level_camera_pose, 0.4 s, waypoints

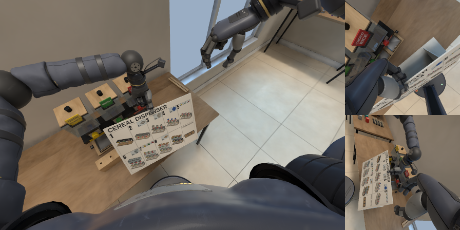R 138 251 343, 0 100 1, -100 0 8, 35, tips 15 22 125, 24 71 125, 6 71 125, -10 40 66, -22 39 60. L -95 478 319, 29 73 -62, 32 -68 -66, 0, tips 15 -39 124, 23 -51 124, 6 -51 125, -10 -41 57, -20 -38 54. Base. Camera 1598, 0 85 52, 100 0 0
R535563336500600501400500508035t500500500i500500500m500500500r500500500l500500500 L476620330529573438532432434000t500500500i500500500m500500500r500500500l500500500 B500500500

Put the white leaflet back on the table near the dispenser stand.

R535563336500600501400500508034l501500499 L492637359542572446545431444000t505463479i497516492m498519488r500500499l501500500
